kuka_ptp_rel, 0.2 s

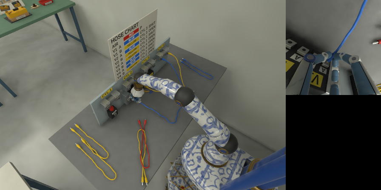R joints -8 48 -17 69 16 58 -106, 672 -13 66, 14 1 -99, -11 99 -1, 5, tips 0 -13 145, 6 7 143, -4 9 142. Torso joints 506. Base. Camera 191 523 1042, 38 -48 -79, -79 -62 0

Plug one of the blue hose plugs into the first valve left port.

PTP_REL {A1 0.01, A2 -0.06, A3 0.01, A4 0.08, A5 0.00, A6 -0.04, A7 -0.02}
GRIP(11.3)
SET_middle({middle_x 1.2, middle_y -1.0, middle_z -1.1})
